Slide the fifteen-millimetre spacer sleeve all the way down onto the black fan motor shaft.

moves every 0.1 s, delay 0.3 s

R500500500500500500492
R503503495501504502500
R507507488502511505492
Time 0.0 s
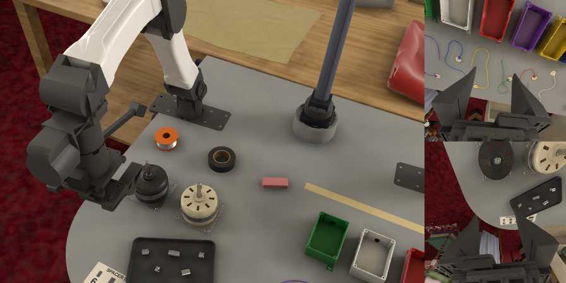C548 R457668374502600501592499462075 L593668318499600501593501463075

R516512478503518509500
R526518467503523513492
R536522459503527517500
R542525455501531521491
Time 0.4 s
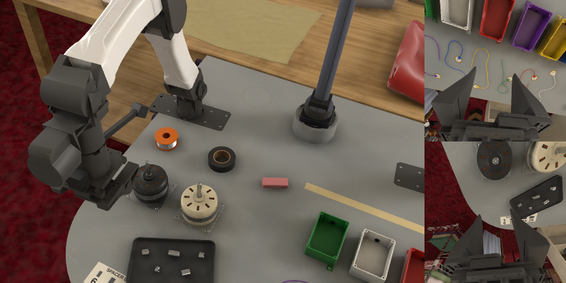C548 R458668374500600502591501459059 L593668318499600501593501463075

R543526452498534524500
R542528450494536527492
R537529450489537527500
R531529451483537527492
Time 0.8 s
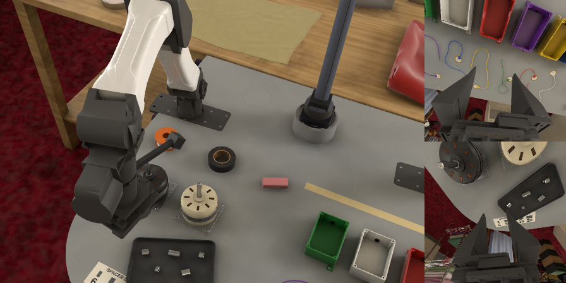C548 R469673363488599507581514443042 L593668318499600501593501463075

R524522459478536526500
R517512467474534525500
R511505474473530522500
R506506484475525519500
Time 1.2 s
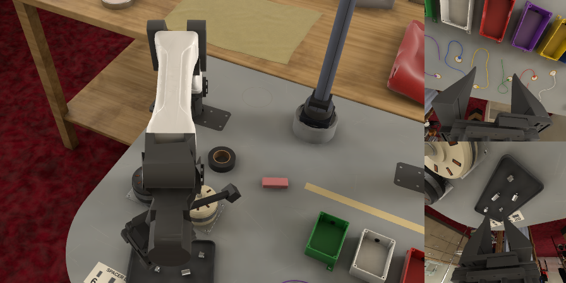C548 R483681350468595505558524422026 L593668318499600501593501463075

R502506492480520515500
R499501495482515512500
hold
hold
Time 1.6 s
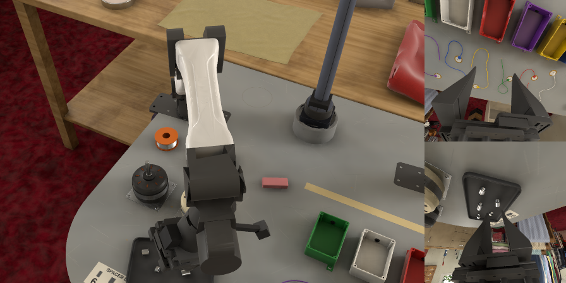C548 R488686345451587498534517408026 L593668318499600501593501463075

hold
hold
R499491496494502502500
hold
